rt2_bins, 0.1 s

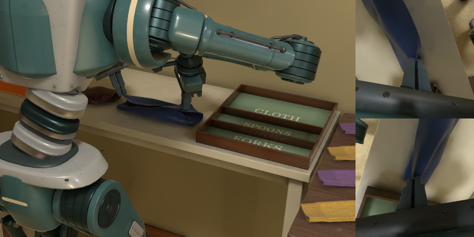R 352 -178 70, 27 15 -95, 76 58 30, 3. L 354 21 72, 24 -19 -95, -68 67 -30, 3. Base. Camera -886 -650 719, 82 33 -46, 38 -93 1

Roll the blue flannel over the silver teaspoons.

0 126 128 125 121 121 134 244 126 128 124 134 122 122 244 128 128 128
